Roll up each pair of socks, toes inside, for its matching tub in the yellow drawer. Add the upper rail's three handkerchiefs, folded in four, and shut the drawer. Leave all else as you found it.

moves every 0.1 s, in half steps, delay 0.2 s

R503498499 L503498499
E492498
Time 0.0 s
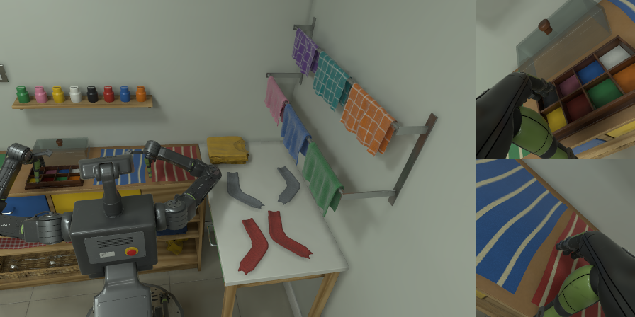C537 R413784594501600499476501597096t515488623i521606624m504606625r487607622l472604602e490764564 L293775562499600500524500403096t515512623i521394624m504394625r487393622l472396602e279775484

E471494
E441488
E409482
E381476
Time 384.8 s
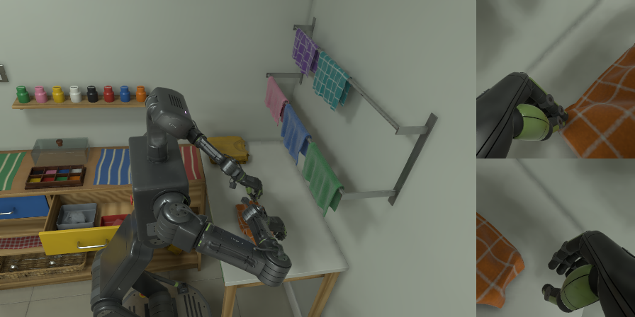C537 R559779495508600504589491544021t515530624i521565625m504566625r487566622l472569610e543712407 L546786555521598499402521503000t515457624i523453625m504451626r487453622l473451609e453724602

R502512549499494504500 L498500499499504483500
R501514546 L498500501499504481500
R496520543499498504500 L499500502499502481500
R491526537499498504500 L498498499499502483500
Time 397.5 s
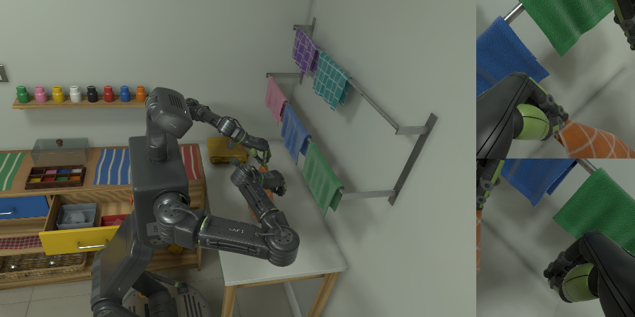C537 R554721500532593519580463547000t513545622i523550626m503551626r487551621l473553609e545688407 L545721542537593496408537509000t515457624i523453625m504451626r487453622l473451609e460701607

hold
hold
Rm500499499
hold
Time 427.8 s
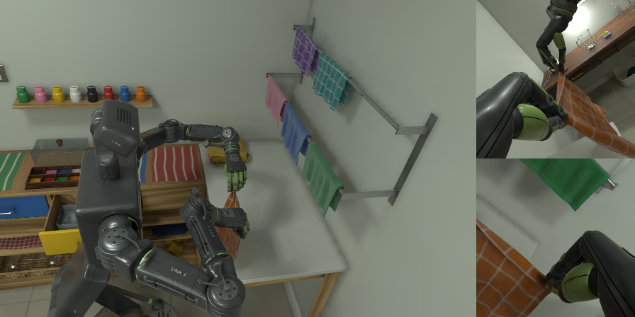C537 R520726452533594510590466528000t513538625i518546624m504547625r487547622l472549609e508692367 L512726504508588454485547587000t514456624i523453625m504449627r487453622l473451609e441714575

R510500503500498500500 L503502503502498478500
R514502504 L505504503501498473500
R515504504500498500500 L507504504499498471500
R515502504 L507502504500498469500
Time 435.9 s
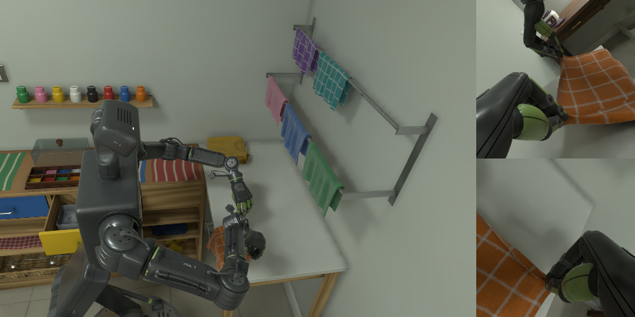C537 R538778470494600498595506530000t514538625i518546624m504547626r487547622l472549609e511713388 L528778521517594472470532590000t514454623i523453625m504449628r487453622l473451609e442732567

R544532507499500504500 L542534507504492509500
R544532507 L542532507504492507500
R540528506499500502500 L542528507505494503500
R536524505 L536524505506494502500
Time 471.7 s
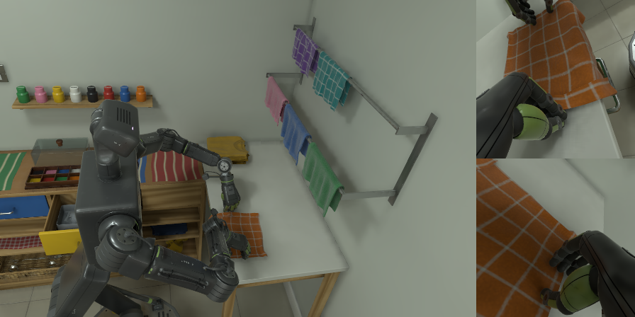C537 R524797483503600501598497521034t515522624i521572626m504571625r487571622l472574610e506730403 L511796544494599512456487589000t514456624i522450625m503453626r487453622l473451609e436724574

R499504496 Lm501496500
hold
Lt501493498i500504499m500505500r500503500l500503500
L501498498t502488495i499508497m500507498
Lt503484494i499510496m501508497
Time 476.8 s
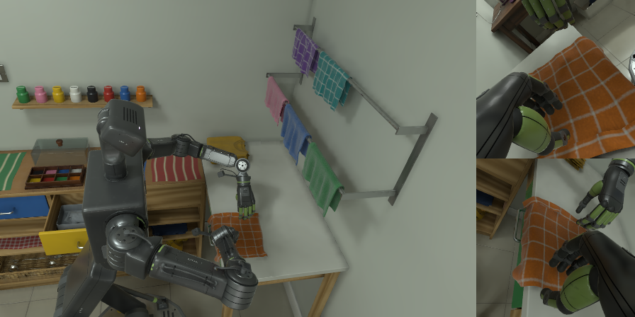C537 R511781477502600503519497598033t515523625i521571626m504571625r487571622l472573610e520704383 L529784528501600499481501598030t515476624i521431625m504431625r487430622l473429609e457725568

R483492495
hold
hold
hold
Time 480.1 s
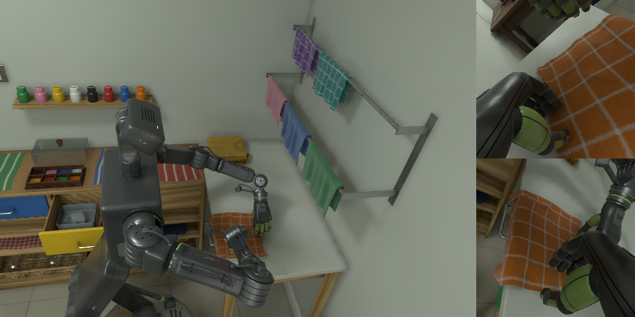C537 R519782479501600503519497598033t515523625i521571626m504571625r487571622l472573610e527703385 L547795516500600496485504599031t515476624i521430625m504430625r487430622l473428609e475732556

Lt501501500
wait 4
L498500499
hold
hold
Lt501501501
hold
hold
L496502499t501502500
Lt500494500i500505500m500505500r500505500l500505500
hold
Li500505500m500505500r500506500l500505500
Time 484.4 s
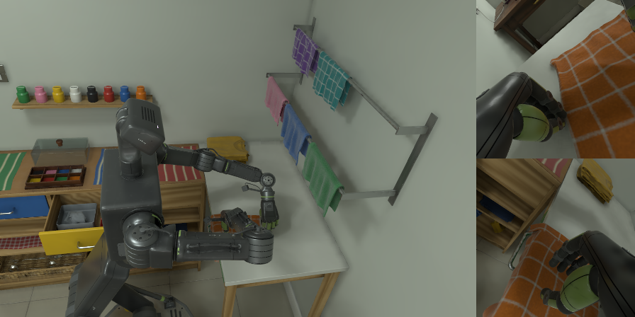C537 R510784502500600504485496599033t515523625i521571626m504571625r487571622l472573610e529697413 L555794516500600496485504599000t514457624i522448626m504450625r487450622l473447609e482729549

R490506514500498500500e496524509 L507500496
hold
R496500499 L499496498
hold
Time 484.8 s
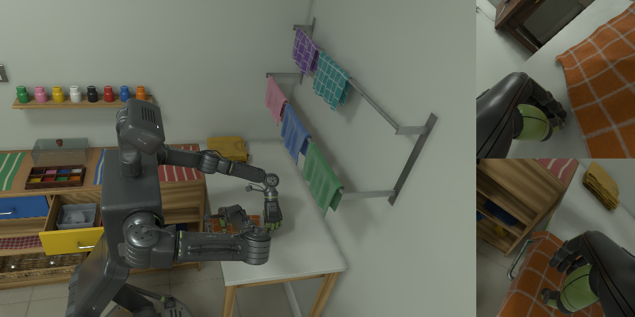C537 R507786507500600503481497598033t515523625i521571626m504571625r487571622l472573610e528703417 L558794516500600496485504599000t515457624i522448626m504450625r487450622l473447609e486727544

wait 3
Lt500497499
L495494497502500499500t500498499i499502499m500499499r500499500
L491494496504502499500t500502500i500498500m500497500r500496500l500497500
L487494495504506501500t500508500i501490501m500491500r500492500l500494500
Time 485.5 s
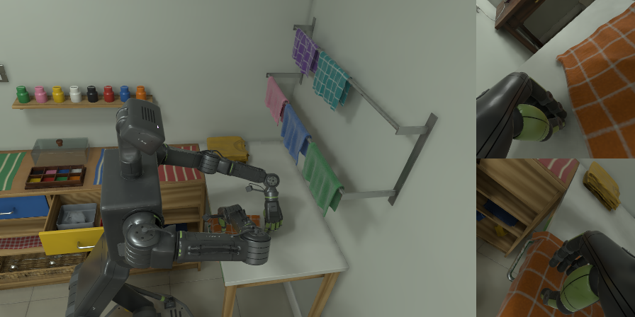C537 R507786508500600503481497598033t515523625i521571626m504571625r487571622l472573610e528704417 L559793516500600496485504599000t515457624i522448626m504450625r487450622l473447609e486727544

L483492494504506501500i500493500m500493500l500494500
L479492493504506499500t500511500i499491499m500490500r501491500l500493500
L475494492504506499500t500506500i499497499m500495500r500495500l500494500
L473496491504504501500t501508500i499493499m500491500r500492500l500492500
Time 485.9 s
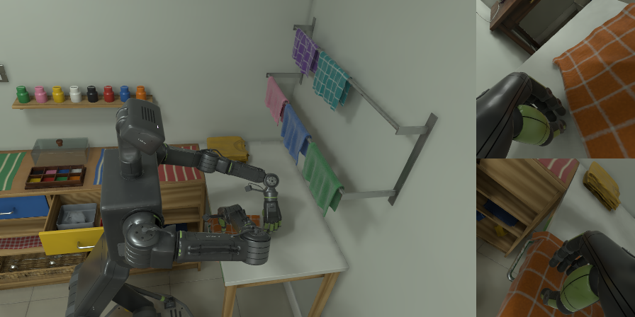C537 R507786508500600503481497598033t515523625i521571626m504571625r487571622l472573610e528704417 L557792515500600499488501599006t514463624i522441626m504443625r487443622l473442609e485727546

L471498491i500495500m500494500l500493500
L473504491t501506500i500494500m500494500r500493500l500493500
L477508492t500504500i500495500m500496500l500495500
L481508493i500497500
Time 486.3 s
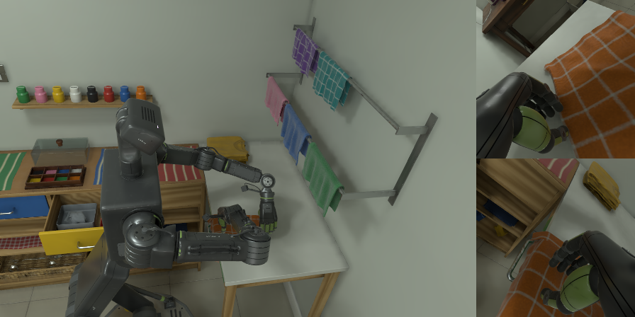C537 R507786508500600503481497598033t515523625i521571626m504571625r487571622l472573610e528704417 L551792514500600501491499600023t515472624i521434625m504434625r487434622l473433609e481728552

L487506495
L493504496
hold
hold
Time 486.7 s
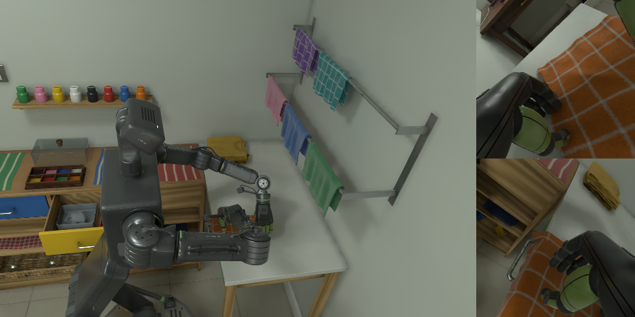C537 R507786508500600503481497598033t515523625i521571626m504571625r487571622l472573610e528704417 L548794513500600501491499600031t515476624i521430625m503430625r487430622l473428609e478730554

L498496499
hold
L499498498
L499502498
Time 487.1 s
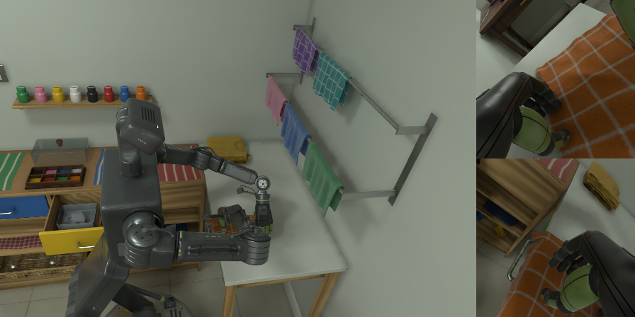C537 R507786508500600503481497598033t515523625i521571626m504571625r487571622l472573610e528704417 L547795513500600501491499600031t515476624i521430625m503430625r487430622l473428609e478730554

L499504498
L499504498
L499502498
L498502499
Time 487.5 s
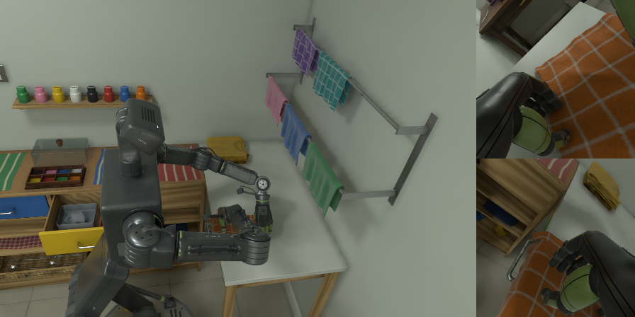C537 R507786508500600503481497598033t515523625i521571626m504571625r487571622l472573610e528704417 L547796513500600501491499600031t515476624i521430625m503430625r487430622l473428609e478731554

L496504499
Lm501499501
Li500499501
hold
hold
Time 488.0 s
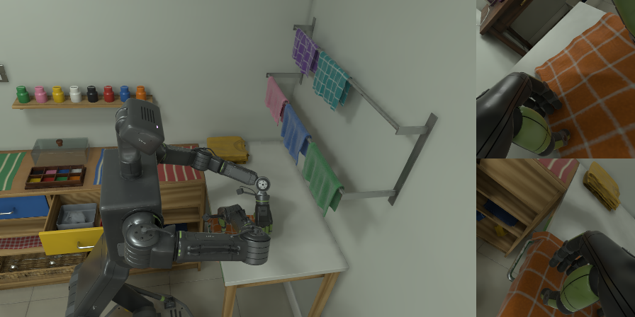C537 R507786508500600503481497598033t515523625i521571626m504571625r487571622l472573610e528704417 L547796513500600501491499600031t515476624i521431625m504430625r487430622l473428609e478731553

hold
L498504499
Li500498500
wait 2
L496502499t500496500i500504500m499504500r500506500l500505500
hold
Lt500496500i500504500m500505500r500506500l500505500
Lt500496500i500505500m500505500r500506500l500505500
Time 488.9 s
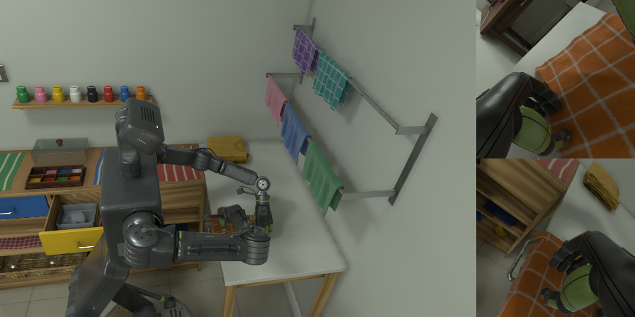C537 R507786508500600503481497598033t515523625i521571626m504571625r487571622l472573610e528704417 L547796513500600501491499600030t515475624i521431625m504431625r487431622l473429609e478731553

Lm500505500r500506500l500505500
Lt500496500i500505500m500505500r500506500l500505500
Lt500496500i500505500m500505500r500506499l500505500
Lt500496500i500505500m500505500r500506499l499505500
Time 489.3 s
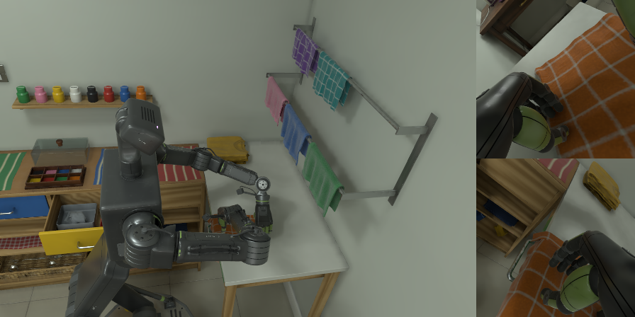C537 R507786508500600503481497598033t515523625i521571626m504571625r487571622l472573610e528704417 L547796513500600501491499600019t515470624i521436625m504437625r487440622l473436609e478731553

Lt500496500i500505500m500505500r500506500l500505500
Lt500496500i500505500m500505500r500505500l500505500
Lt500495500i500505500m500505500r500505500l500506500
Lt500495500i500506500m500505500r500505500l500505500
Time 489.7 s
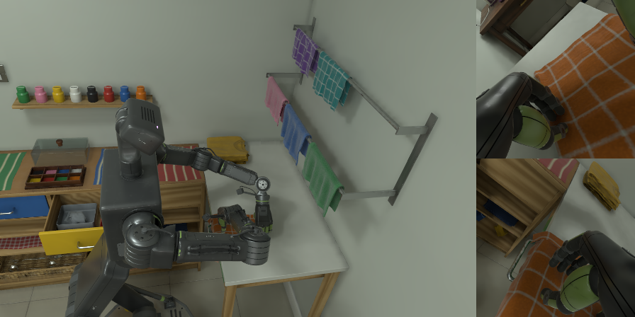C537 R507786508500600503481497598033t515523625i521571626m504571625r487571622l472573610e528704417 L547796513500600501491499600009t515467624i521442625m504443625r487447622l472442609e478731553

Lt500495500i500506500m500505500l500505500
L498502501t499494500i500507499m500505500
Lt499494500i500506498m500504500
Lt499493500
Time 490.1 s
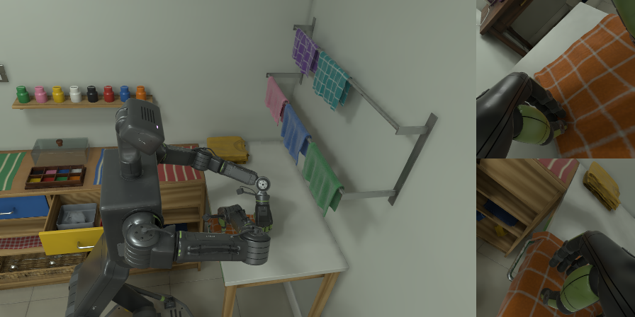C537 R507786508500600503481497598033t515523625i521571626m504571625r487571622l472573610e528704417 L547796513500600501491499600000t516462625i521447626m504449626r487453622l472449610e478731553

Lt500493499
L498502499t501488496i499506498m501503498
Lt502478492i498511496m501505497
Lt503472489i498514494m501507496
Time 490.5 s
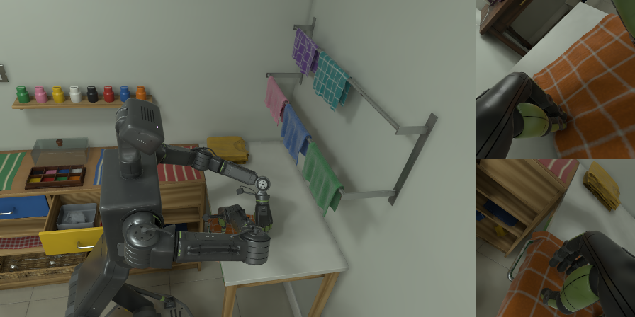C537 R507786508500600503481497598033t515523625i521571626m504571625r487571622l472573610e528704417 L547795513500600501491499600000t515460626i522451625m504452626r487454622l473451609e478731553

L497500497
Lt504475490
hold
hold
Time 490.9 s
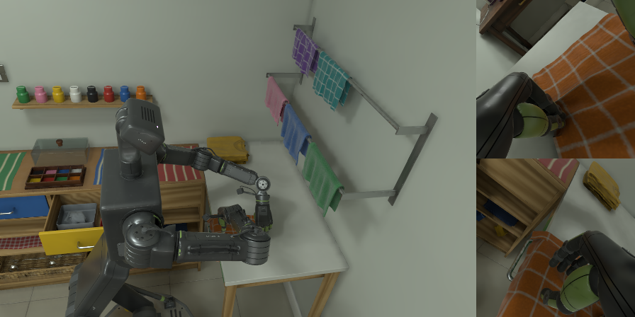C537 R507786508500600503481497598033t515523625i521571626m504571625r487571622l472573610e528704417 L547796513500600501491499600000t514457625i519450625m505453625r487454622l473451609e478731553

L501494498
L506488500
L516486500
L525488500
L527490499
L529494501t501499499i502501500m499496500r500496500l500499500
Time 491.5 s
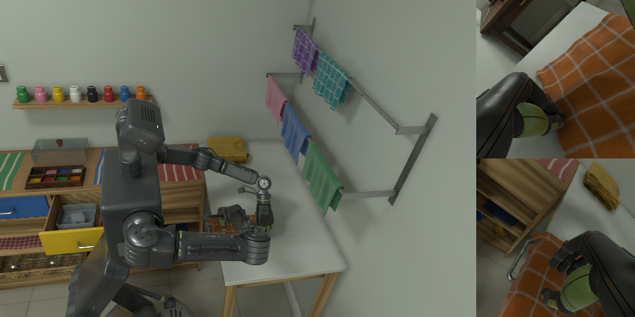C537 R507786508500600503481497598033t515523625i521571626m504571625r487571622l472573610e528704417 L549794513500600501491499600000t514457625i519450625m505453625r487454622l473451609e479730552

L527496501t501500499i502500500l500497500
L523496500t501499499r500496500
L516496500t501495498i500502499m500499500
L510496501t502491497i500503499m500502499l500499500
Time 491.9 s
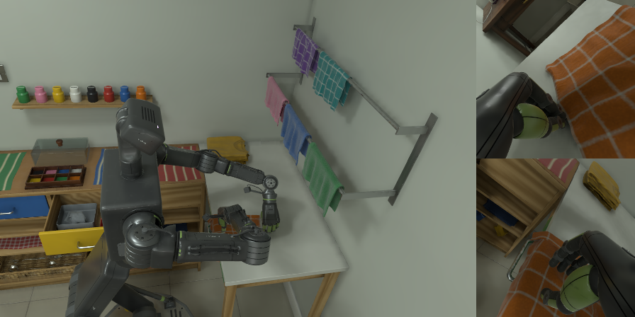C537 R507786508500600503481497598033t515523625i521571626m504571625r487571622l472573610e528704417 L556794514500600501491499600000t514458625i521449626m504451625r487451622l473449609e485728545

Lt502495499i500500499m500501500
Lt502496499
Lt501497499i500499500
Lt501497499
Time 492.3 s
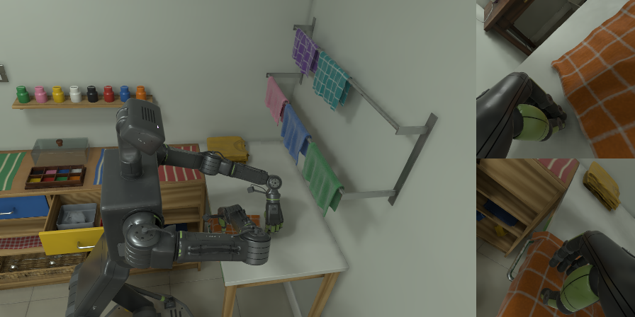C537 R507786508500600503481497598033t515523625i521571626m504571625r487571622l472573610e528704417 L559793514500600501491499600000t513459625i521451625m504450625r487449622l473447609e488726541

Li500498500
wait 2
L496496499
L494492498t501497499i501496501m500499500l500499500
L490490499t501502499i501493501m500495500r500495500l499495500
L488488499498498499500t501503499i501493501m500495500l500495500
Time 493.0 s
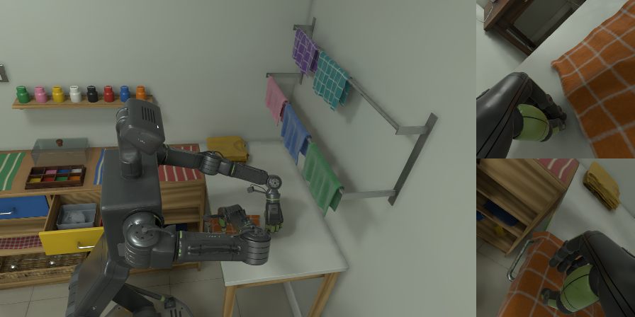C537 R507786508500600503481497598033t515523625i521571626m504571625r487571622l472573610e528704417 L559793514500600501491499600000t513460625i521451625m504450625r487449622l473447609e488726541

L488488499t501510499i500486500m500488500r501492499l500490500
L486488498498498499500t501504500i500492500m500495500r500496500l500496500
L486490498498498499500t501510500i500490498m500490500r500490500l500493500
L486492498t500504500i500494499m500496500r500494501l500495500
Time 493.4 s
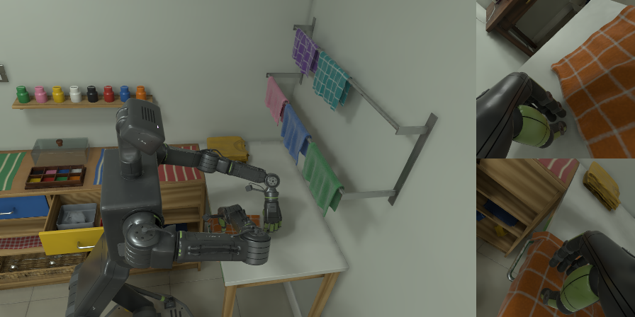C537 R507786508500600503481497598033t515523625i521571626m504571625r487571622l472573610e528704417 L557791515500600500490500599009t514466624i521443627m504441625r488442621l473439609e486727545

L486496498t500509500i500490500m500491500r500490500l500491500
L484498498t500504500i500494500m500495500r500495500
L484496498t500508500i500492500m500492500r500492500l500491500
L484496498t500505500i500495500m500495500r500495500l500495500
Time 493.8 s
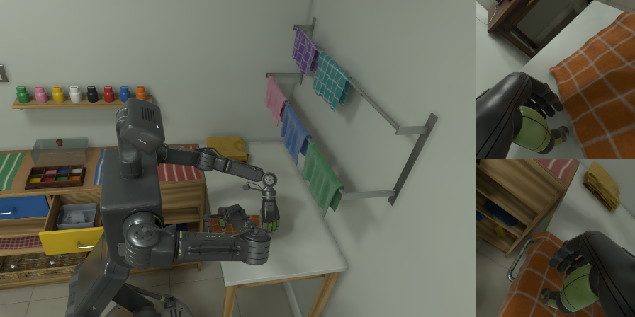C537 R507786508500600503481497598033t515523625i521571626m504571625r487571622l472573610e528704417 L554791515500600500489500599026t515473624i521433625m504433625r487432622l473431610e483728549

L485498496t500508500i500493500m500493500r500492500l500493500
L482500497r500495500
L482500499t501507500i500493500m500493500r500493500l500493500
L482500497
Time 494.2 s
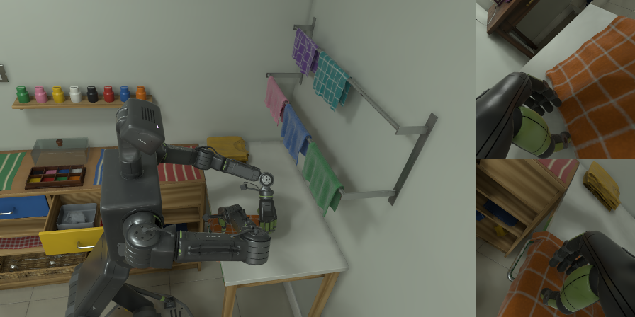C537 R507786508500600503481497598033t515523625i521571626m504571625r487571622l472573610e528704417 L551790514501600500489500599041t514481624i521425625m504425625r487424622l473423610e480729552

L485506496t500505500i500496500m500496500r500496500l500496500
L486514496t500503500
L490516497
L494512498
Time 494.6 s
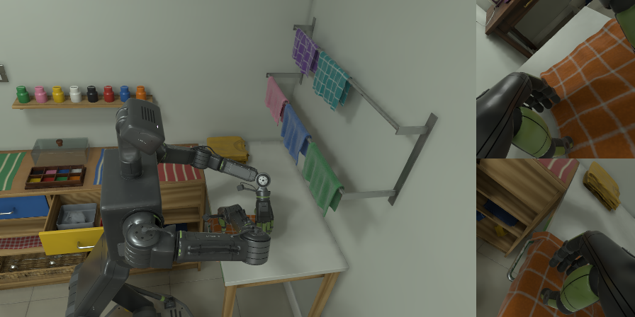C537 R507786508500600503481497598033t515523625i521571626m504571625r487571622l472573610e528704417 L548792514501600500489501599053t515487624i521419625m503419625r487418622l473416610e477730555

L497506497
hold
hold
hold
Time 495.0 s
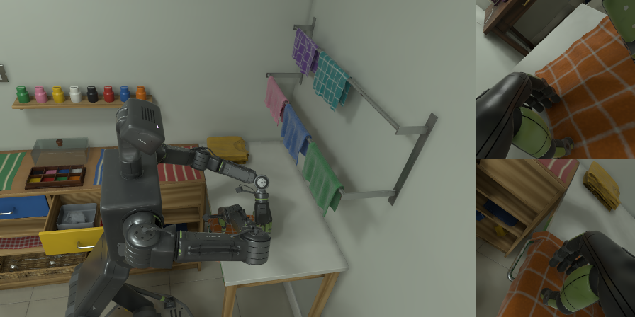C537 R507786508500600503481497598033t515523625i521571626m504571625r487571622l472573610e528704417 L547795514500600500489501599055t515488624i522419625m503419625r487418622l473416610e476732555

hold
hold
L499496496
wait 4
L499500498
hold
L499502498
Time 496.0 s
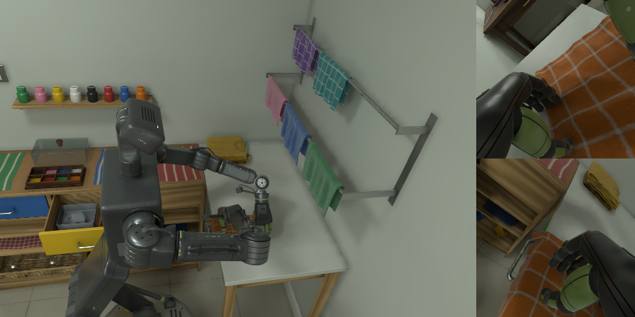C537 R507786508500600503481497598033t515523625i521571626m504571625r487571622l472573610e528704417 L547795514500600500489500599055t515488624i522419625m503419625r487418622l473416610e476732555

hold
L496502499
hold
L499502498
